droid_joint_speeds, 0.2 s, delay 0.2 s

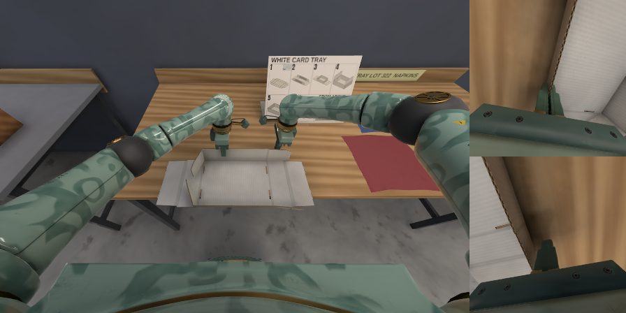R joints 90 23 -114 66 118 -74 -26, 562 -184 44, -1 2 -100, 100 -1 -1, 0. L joints 68 4 -69 56 99 -114 -6, 529 46 50, -13 1 -99, -99 0 13, 2. Torso joints 345. Base. Head 0 54. Camera 137 0 571, 58 0 -81, 0 -100 0

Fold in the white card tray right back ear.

[-0.02, -0.02, 0.01, -0.04, 0.01, 0.00, -0.02, 1.00, 0.00, -0.01, 0.00, -0.02, 0.00, 0.00, -0.01, 1.00, 0.000, 0.000, 0.000, 0.00, 0.00, 0.00]
